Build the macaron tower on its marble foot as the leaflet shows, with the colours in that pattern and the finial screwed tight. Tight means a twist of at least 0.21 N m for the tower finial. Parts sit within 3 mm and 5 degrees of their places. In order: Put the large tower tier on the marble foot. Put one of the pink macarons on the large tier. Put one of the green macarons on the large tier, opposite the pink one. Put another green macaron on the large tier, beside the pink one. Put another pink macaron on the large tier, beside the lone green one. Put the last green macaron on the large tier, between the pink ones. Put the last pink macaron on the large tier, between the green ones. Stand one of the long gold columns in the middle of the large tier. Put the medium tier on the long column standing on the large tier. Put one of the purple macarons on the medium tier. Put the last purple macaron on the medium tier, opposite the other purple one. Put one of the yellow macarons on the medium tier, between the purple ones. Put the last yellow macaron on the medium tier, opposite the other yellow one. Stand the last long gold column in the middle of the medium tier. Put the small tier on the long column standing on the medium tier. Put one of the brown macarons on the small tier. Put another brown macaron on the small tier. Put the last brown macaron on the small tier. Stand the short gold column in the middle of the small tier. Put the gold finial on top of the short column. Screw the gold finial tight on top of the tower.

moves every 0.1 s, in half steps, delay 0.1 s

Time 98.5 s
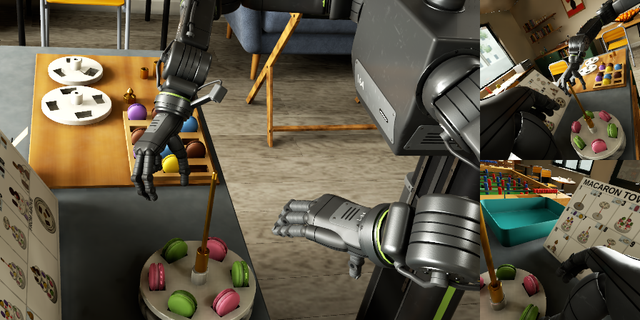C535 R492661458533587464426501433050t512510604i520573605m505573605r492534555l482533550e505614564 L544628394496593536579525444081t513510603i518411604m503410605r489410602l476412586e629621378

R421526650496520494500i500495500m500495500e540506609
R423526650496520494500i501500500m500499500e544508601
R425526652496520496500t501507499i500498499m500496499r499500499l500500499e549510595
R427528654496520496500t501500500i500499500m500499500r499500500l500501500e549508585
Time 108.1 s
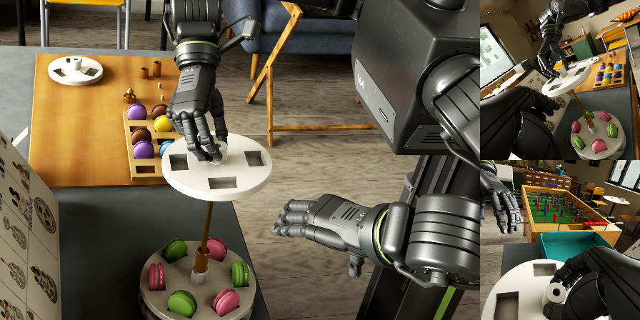C535 R510626435546587480460500408019t513524604i520555605m505555605r491536547l482535543e504598540 L544628394496593536579525444081t513510603i518411604m503410605r489410602l476412586e630620378

R502498506
hold
hold
hold
R504496504500500502500t502513497i498492498
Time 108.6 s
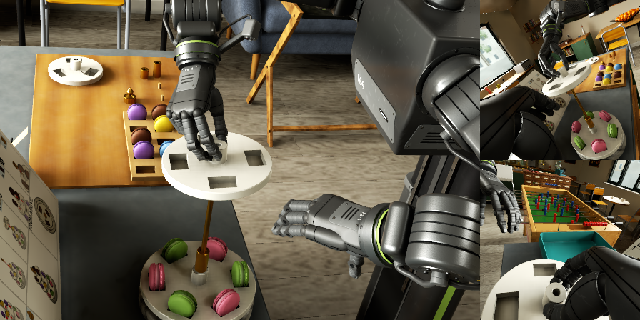C535 R510626435546587480460500408019t513524604i520555605m505555605r491536547l482535543e504598541 L544628394496593536579525444081t513510603i518411604m503410605r489410602l476412586e630620378

R504496502502500508500
R504494502503500516500
R504498502503500516500
R504502502e502486496
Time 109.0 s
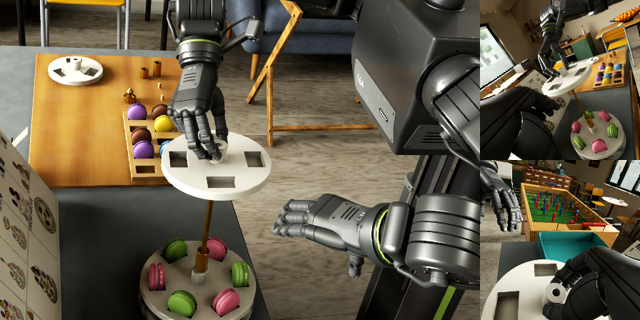C535 R510626435541589481460499408019t513523605i519555606m505554605r491536547l482535543e504597540 L544628394496593536579525444081t513510603i518411604m503410605r489410602l476412586e630620378

R502508504e500496496
R502510504e500500498
R502512504e500502500
R502514504
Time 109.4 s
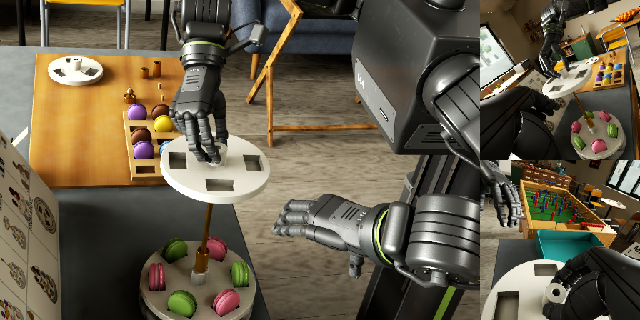C535 R510627436538590482460499408019t513523605i519555606m505554605r491536547l482535543e504595540 L544628394496593536579525444081t513510603i518411604m503410605r489410602l476412586e630620378

R502512502
R502512502
R502512502t501513496m501495499
R502514502
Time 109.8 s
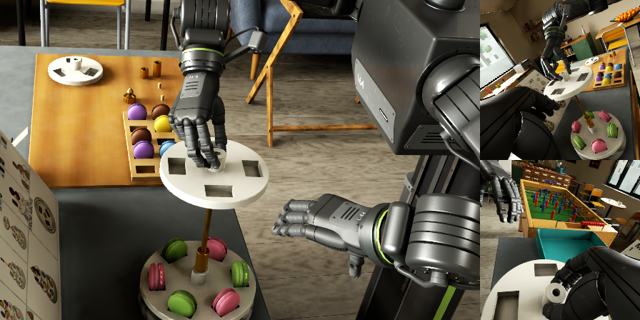C535 R510630435539590482460499408019t513523605i519555606m505554605r491536547l482535543e504596541 L544628394496593536579525444081t513510603i518411604m503410605r489410602l476412586e630620378

R502510504
hold
hold
hold
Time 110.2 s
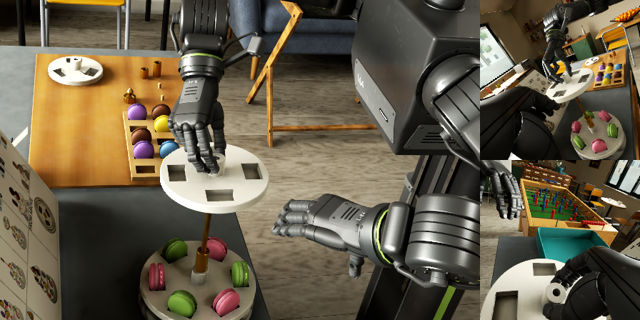C535 R510632436538590482460499408019t513523604i519555606m506555606r491536547l482535543e504597541 L544628394496593536579525444081t513510603i518411604m503410605r489410602l476412586e630620378

R502514504
R502534504
R502562504500498500500
R502582502
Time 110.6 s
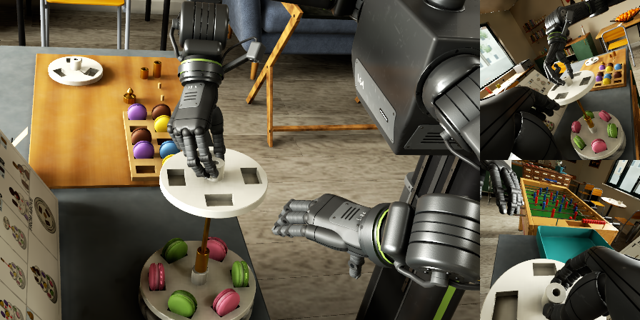C535 R510635436539590482460499408019t513523604i519555606m506555606r491536547l482535543e504598541 L544628394496593536579525444081t513510603i518411604m503410605r489410602l476412586e630620378

R502600502500496500500e500556498
R502608504e502560496
R502604504e502556494 Le500502500
R502596504500498500500e504552492
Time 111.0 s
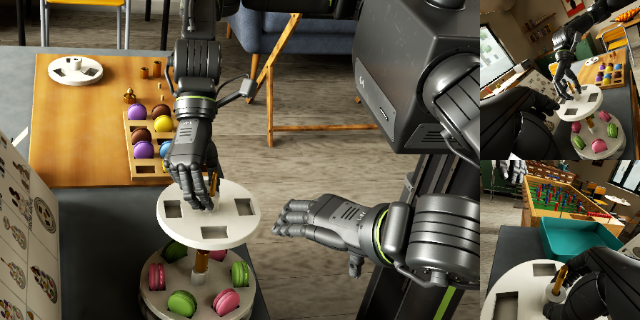C535 R510651436539590483462499408019t513523604i519555606m506555606r491536547l482535543e504606540 L544628394496593536579525444081t513510603i518411604m503410605r489410602l476412586e630620378

R502578502e505544490
R502562502498498502500e504536494
R502544504
R502528504
